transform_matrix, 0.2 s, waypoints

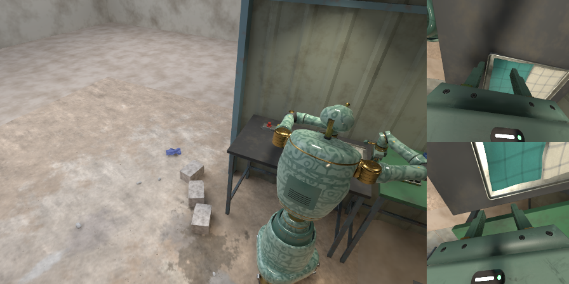R 484 -261 126, 6 1 -100, 98 20 6, 56. L 426 26 126, 6 2 -100, 98 20 6, 56. Base. Camera -1156 -164 1206, 65 47 -60, 61 -80 2
right matrix: -0.195 0.979 0.058 0.484 0.981 0.195 0.007 -0.261 -0.004 0.058 -0.998 0.126; gripper: 0.056
left matrix: -0.196 0.979 0.062 0.426 0.981 0.195 0.018 0.026 0.005 0.064 -0.998 0.126; gripper: 0.056
base: 0.000 0.000 0.000

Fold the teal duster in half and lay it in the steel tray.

right matrix: -0.186 0.982 0.010 0.485 0.982 0.186 -0.006 -0.268 -0.008 0.008 -1.000 0.133
left matrix: -0.190 0.982 0.003 0.424 0.982 0.190 0.005 0.033 0.004 0.003 -1.000 0.133
base: 0.000 -0.001 -0.001
